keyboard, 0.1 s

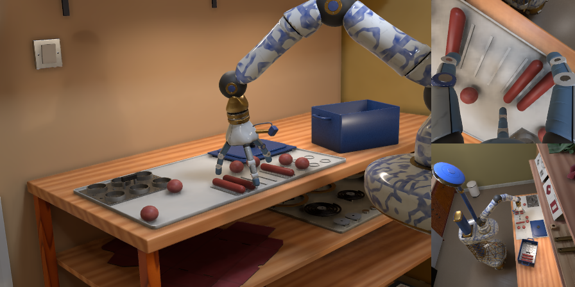R 71 464 1513, 14 98 12, -74 18 -65, 142, tips 0 -85 145, 75 43 144, -75 43 144. Base. Camera 505, -1 25 97, 100 4 0

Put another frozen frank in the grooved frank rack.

> f2 x4 thumb 0 -2 0
